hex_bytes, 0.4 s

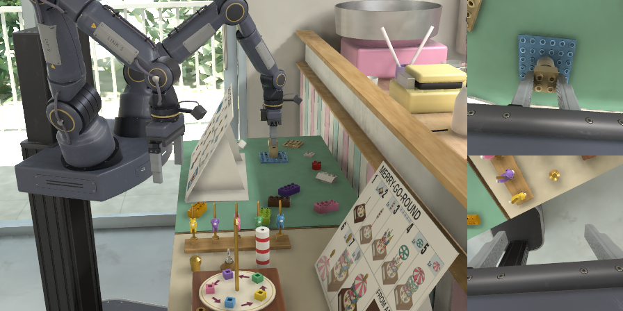R -163 504 1303, 0 100 0, -31 0 -95, 110. L 123 678 2007, 0 100 0, 3 0 -100, 30. Base. Camera 747, -1 34 94, 100 2 0

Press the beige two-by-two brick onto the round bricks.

8077FA80180080080000081A7F77868048287FFFFF800800800
